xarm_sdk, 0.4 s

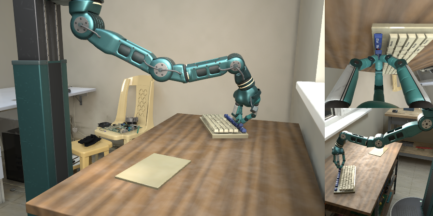R 688 15 63, -8 45 -89, -91 32 24, 1, tips 0 -11 154, 10 6 154, -3 2 150. Base. Camera 477 -1101 319, -9 98 -19, 100 9 0
arm.set_servo_cartesian([687.6, 15.3, 63.4, 164.7, 22.8, -115.5])
arm.set_gripper_position(3)
arm.move_thumb(0.0, -11.1, 153.6)
arm.move_index(9.8, 5.6, 154.2)
arm.move_middle(-2.9, 1.7, 150.1)
base.move(0.0, 0.0, 0.0)

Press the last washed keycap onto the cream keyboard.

arm.set_servo_cartesian([688.6, 14.1, 55.0, 164.7, 22.8, -115.5])
arm.set_gripper_position(0)
arm.move_thumb(0.0, 0.7, 148.2)
arm.move_index(-5.0, -3.2, 145.5)
arm.move_middle(3.7, -1.9, 145.8)
base.move(-0.1, 0.0, 0.0)
